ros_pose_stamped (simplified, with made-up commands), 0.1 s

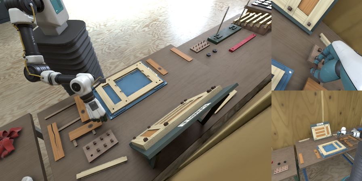R 451 -530 906, 2 -3 -100, 71 -70 3, 1, tips 15 36 124, 16 60 125, 7 45 63, -10 42 56, -22 41 51. Base. Camera 718 -814 1560, -16 60 -79, 98 18 -6
pose: {position: {x: 0.4505, y: -0.5300, z: 0.9060}, orientation: {x: 0.923, y: 0.385, z: 0.004, w: 0.015}}
gripper: {position: 0.0015}
thumb: {thumb_x: 0.0149, thumb_y: 0.0358, thumb_z: 0.1240}
index: {index_x: 0.0158, index_y: 0.0595, index_z: 0.1247}
middle: {middle_x: 0.0066, middle_y: 0.0451, middle_z: 0.0626}
ring: {ring_x: -0.0100, ring_y: 0.0422, ring_z: 0.0562}
little: {little_x: -0.0215, little_y: 0.0412, little_z: 0.0510}
base: {forward: 0.0000, left: 0.0000, turn_left: 0.000}

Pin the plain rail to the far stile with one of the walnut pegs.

pose: {position: {x: 0.4600, y: -0.4690, z: 0.9056}, orientation: {x: 0.922, y: 0.386, z: 0.008, w: 0.019}}
gripper: {position: 0.0000}
thumb: {thumb_x: 0.0161, thumb_y: 0.0476, thumb_z: 0.1201}
index: {index_x: 0.0175, index_y: 0.0491, index_z: 0.1214}
middle: {middle_x: 0.0065, middle_y: 0.0451, middle_z: 0.0624}
ring: {ring_x: -0.0100, ring_y: 0.0432, ring_z: 0.0557}
little: {little_x: -0.0211, little_y: 0.0412, little_z: 0.0509}
